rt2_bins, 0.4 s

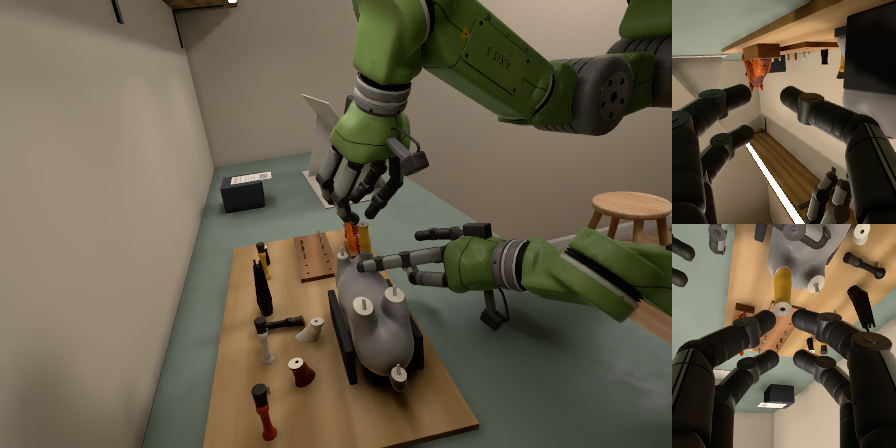R 570 -220 174, 12 -42 -90, 97 23 2, 11, tips 18 -13 147, 18 14 147, -18 15 146, -18 -12 147. L 494 -216 79, 37 -90 -22, 93 37 7, 21, tips 18 4 145, 18 -33 147, -18 -33 146, -18 107 125. Base. Camera 733 260 359, -24 -89 -38, -94 31 -12

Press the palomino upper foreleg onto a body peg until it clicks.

0 128 128 128 128 128 128 255 128 133 128 128 124 128 128 124 129 128 132 128 128 128 128 128 128 128 211 128 128 128 128 128 128 128 128 128 128 128 128 128 128 128
